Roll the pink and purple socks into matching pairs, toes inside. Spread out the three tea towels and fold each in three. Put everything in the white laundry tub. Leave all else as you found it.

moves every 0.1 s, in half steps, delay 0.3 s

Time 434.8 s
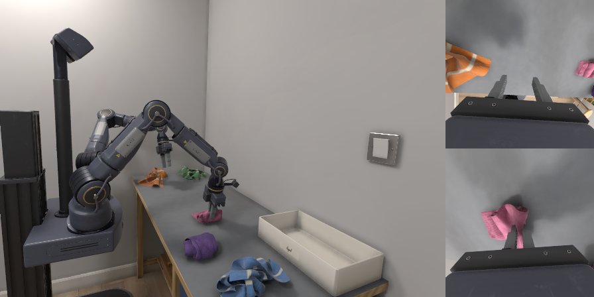C509 R492614504488597521545524414011e440507477 L420585610520595476559469425055e331519619

R538500427500502500500
R537500428
R538500427500502500500
R537500425
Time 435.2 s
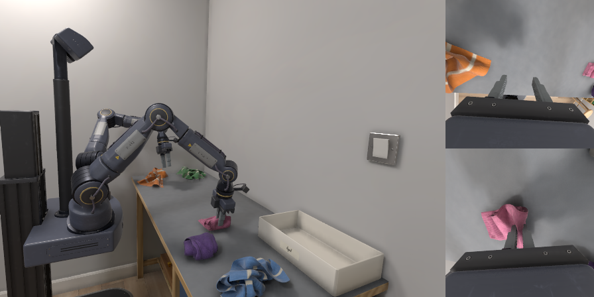C509 R501614488488597521544524414011e445511471 L420585610520595476559469425055e331518619

R537500425498502499500
R536500427
R534502426
R533502427
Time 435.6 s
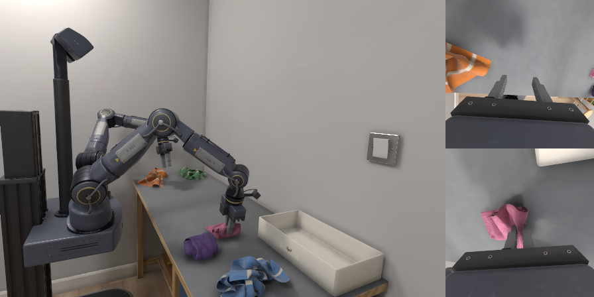C509 R509614472488597521543524413011e450516464 L420585610520595476559469425055e331519619

R534502429
R535502431
R530504438
R521504454
